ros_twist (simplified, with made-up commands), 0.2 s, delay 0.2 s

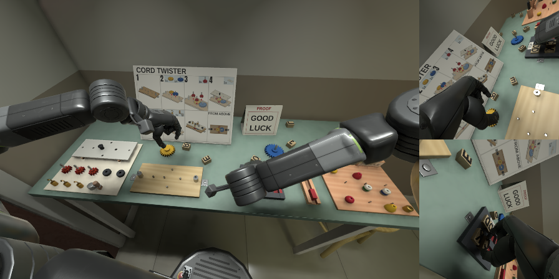R 368 -76 36, 7 -50 -86, 98 19 -3, 15, tips 15 26 124, 15 67 125, 6 45 62, -10 43 56, -22 42 51. L 396 241 144, 0 0 -100, -88 48 0, 24, tips 16 -20 124, 16 -73 125, 6 -43 74, -10 -40 66, -21 -39 59. Base. Head 14 45. Camera 85 22 525, 66 17 -73, 25 -97 -1

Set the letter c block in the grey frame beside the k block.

right_twist: {linear: {x: -0.003, y: 0.007, z: -0.004}, angular: {x: 0.00, y: 0.00, z: 0.00}}
right_gripper: {position: 0.001}
right_thumb: {thumb_x: 0.000, thumb_y: 0.000, thumb_z: 0.000}
right_index: {index_x: 0.000, index_y: 0.000, index_z: 0.000}
right_middle: {middle_x: 0.000, middle_y: 0.000, middle_z: 0.000}
right_ring: {ring_x: 0.000, ring_y: 0.000, ring_z: 0.000}
right_little: {little_x: 0.000, little_y: 0.000, little_z: 0.000}
left_twist: {linear: {x: 0.000, y: 0.000, z: 0.000}, angular: {x: 0.00, y: 0.00, z: 0.00}}
left_gripper: {position: 0.024}
left_thumb: {thumb_x: 0.000, thumb_y: 0.000, thumb_z: 0.000}
left_index: {index_x: 0.000, index_y: 0.000, index_z: 0.000}
left_middle: {middle_x: 0.000, middle_y: 0.000, middle_z: 0.000}
left_ring: {ring_x: 0.000, ring_y: 0.000, ring_z: 0.000}
left_little: {little_x: 0.000, little_y: 0.000, little_z: 0.000}
cmd_vel: {linear: {x: 0.000, y: 0.000}, angular: {z: 0.00}}
head: {pan: 0.00, tilt: 0.00}
